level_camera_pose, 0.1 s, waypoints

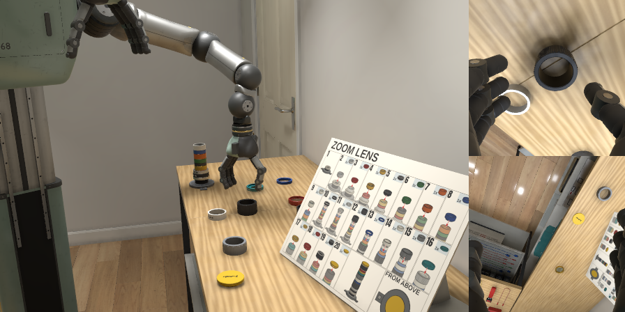R -255 14 1002, 0 100 0, 77 0 64, 126, tips 0 -75 145, 23 74 147, 0 74 147, -23 74 147. L 8 426 1371, -2 100 0, 87 1 -49, 75, tips 0 47 145, 23 -45 146, 0 -46 147, -23 -45 146. Base. Camera 1363, -1 24 97, 100 5 0
R436504500500600500577500564126t500500500i500500500m500500500r500500500 L502607593498600500587501451075t500500500i500500500m500500500r500500500 B500500500

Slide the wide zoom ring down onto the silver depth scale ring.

L503613589499600500587501451075 B499500500
